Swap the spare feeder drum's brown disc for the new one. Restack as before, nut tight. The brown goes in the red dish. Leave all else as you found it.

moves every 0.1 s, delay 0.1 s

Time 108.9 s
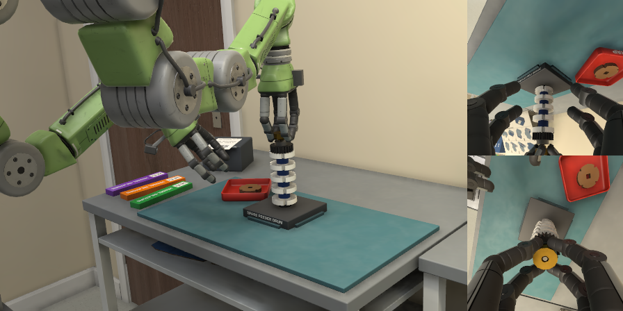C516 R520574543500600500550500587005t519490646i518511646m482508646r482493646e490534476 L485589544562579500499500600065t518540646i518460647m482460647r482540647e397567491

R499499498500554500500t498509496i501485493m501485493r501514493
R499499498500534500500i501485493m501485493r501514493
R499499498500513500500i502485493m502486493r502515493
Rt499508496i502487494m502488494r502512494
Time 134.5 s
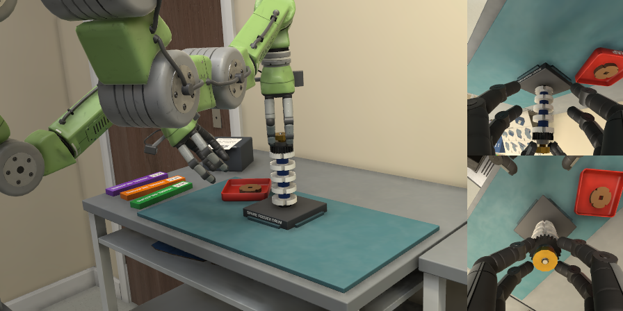C516 R520575544500600500485500599025t519480647i518522647m482520647r482478647e489532475 L485589544562579500499500600065t518540646i518460647m482460647r482540647e397566491

R500499498500443500500
R499499498500443500500
R499499499500443500500
R499499499500444500500
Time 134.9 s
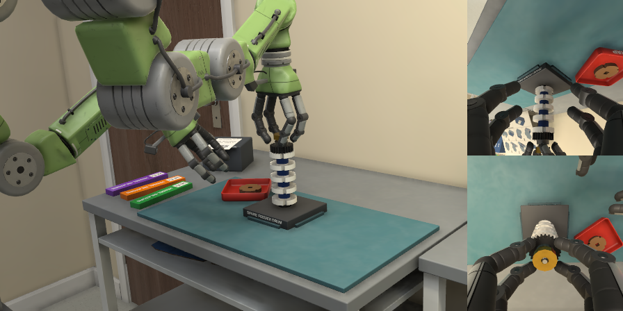C516 R519574543500600500417500555024t519480647i518520647m482520647r482480647e489528474 L485589544562579500499500600065t518540646i518460647m482460647r482540647e397566491

R500499499500443500500
R500499499500443500500
R500499499500443500500
R500499498501443500500
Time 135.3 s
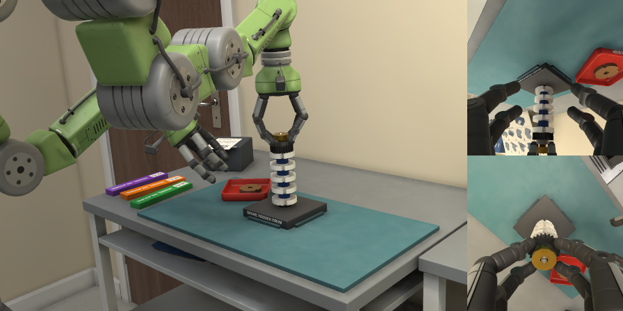C516 R520574544499600500401499487024t519480647i518520647m482520647r482480647e489525474 L485589544562579500499500600065t518540646i518460647m482460647r482540647e397566491

R499499498501443500500
R500499498500443500500e500499501
R499499499500443500500
R500500499500443500500e500500500
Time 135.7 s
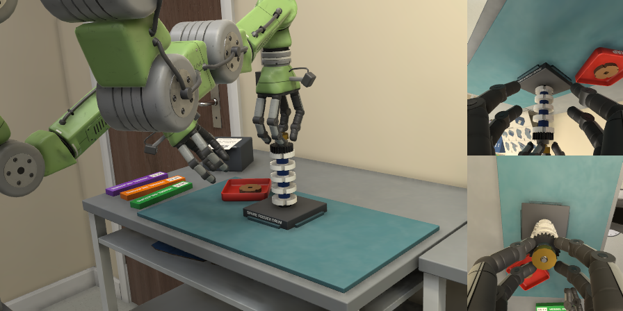C516 R520575543500600500451499413024t519480647i518520647m482520647r482480647e489522474 L485589543562579500499500600065t518540646i518460647m482460647r482540647e397567491

R500499499500443500500e500500500
R500499498500443500500e500501501 Le500498500
R499498499501443500500e500501500
R499499499501443500500e500502500
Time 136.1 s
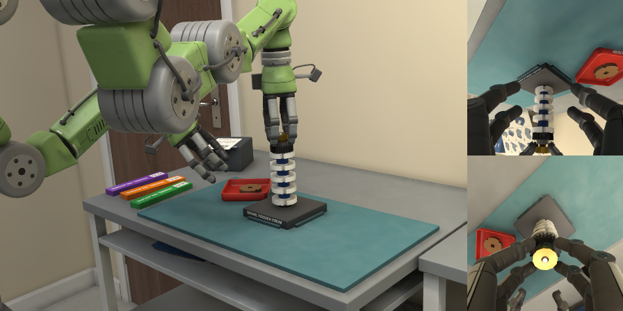C516 R520574543500600499521499402024t519480647i518520647m482520647r482480647e489522474 L485588544562579500499500600065t518540646i518460647m482460647r482540647e397567491

R499500498500443500500e500501501
R500499498500447500500e501501500
R500499499500466500500
R500500499500486500500
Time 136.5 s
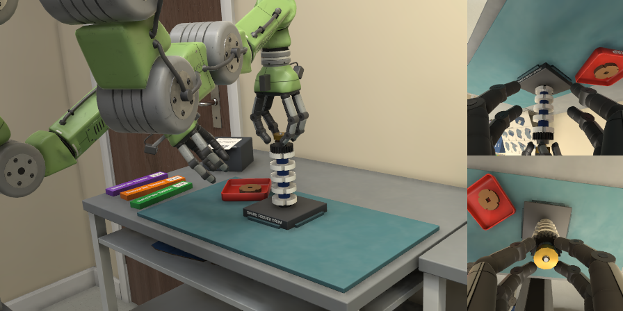C516 R520574543500600500583500445024t519480647i518520647m482520647r482480647e488523473 L485589544562579500499500600065t518540646i518460647m482460647r482540647e397567491

hold
hold
Rt500503500i500497500m500497500r500503500
Rt500505500i500495500m500495500r500505500
Rt500505500i500495500m500495500r500505500
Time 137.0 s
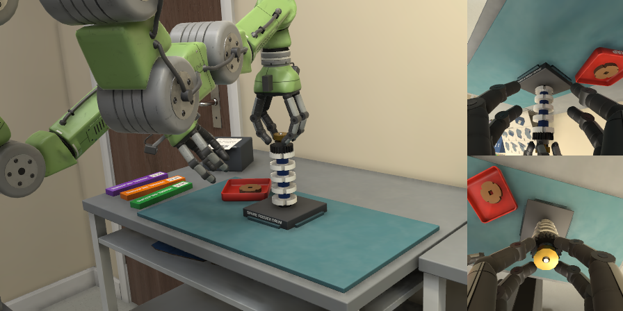C516 R520574544500600500586500449021t519482647i518519647m482518647r482482647e488522474 L485589544562579500499500600065t518540646i518460647m482460647r482540647e397567491

Rt500505500i500495500m500495500r500505500
Rt500505500i500495500m500495500r500505500
Rt500505500i500499500m500495500r500505500
Rt500506500m500494500r500506500
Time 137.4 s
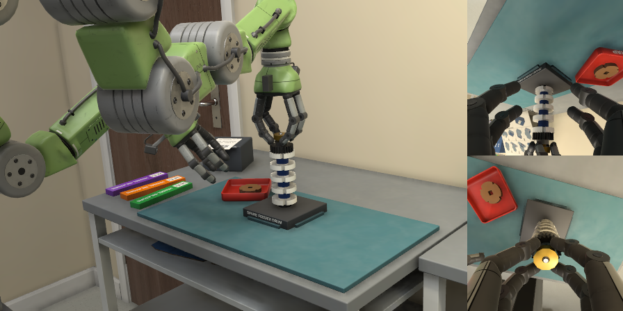C516 R520574544500600500586500449011t519487647i518514647m482514647r482487647e488522474 L485589544562579500499500600065t518540646i518460647m482460647r482540647e397567491

Rt500506499m500493499r500501499
Rt500507499m500492499r500500499
Rt500504498i500495498m500494497r500505498
R500499498t499508496i500489496m500488494r500512496
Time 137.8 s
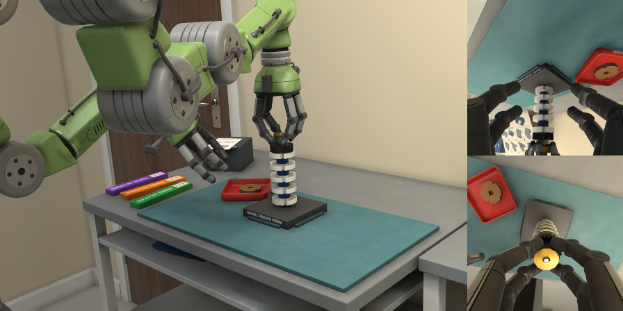C516 R519574544500600500586500449008t519491648i518515647m482511648r482489647e488522474 L485589544562579500499500600065t518540646i518460647m482460647r482540647e397567491

Rt499511494i500483493m500482491r500517493
R500498498500504500500t499513494i500483493m500482491r500517492
R500498498500523500500t499512494
R500497499500544500500
